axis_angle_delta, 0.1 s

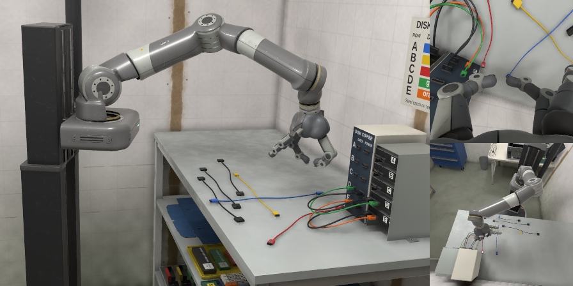R 722 -101 148, 15 22 -96, -75 66 3, 17, tips 0 -21 158, 30 125 157, 0 19 160, -30 125 157. Base. Camera 432 -1663 613, 0 97 -26, 100 1 5

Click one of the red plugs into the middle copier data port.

position: -0.5 2.1 -1.3; rotation: -0.44 0.46 0.77 13.4; gripper: 1.7; thumb: 0.0 -0.1 0.0; index: 0.0 0.0 0.0; middle: 0.0 0.0 0.0; ring: 0.0 0.0 0.0
base: 0.0 0.0 0.0
